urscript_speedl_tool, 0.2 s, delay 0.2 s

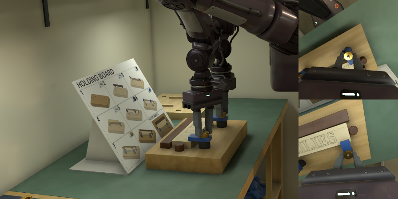R 210 415 1568, 0 100 0, 55 0 84, 30. L 130 415 1369, 0 100 -1, -81 -1 -58, 29. Base. Camera 514, -1 22 97, 100 6 0

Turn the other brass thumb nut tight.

speedl(in_tool([0.001, 0.002, 0.003, 0.00, 0.01, 2.07]), a=5) # right
rq_move(255) # right
speedl(in_tool([-0.003, 0.002, -0.001, 0.00, 0.01, 2.04]), a=5) # left
rq_move(255) # left
set_base([0.000, 0.000, 0.00])
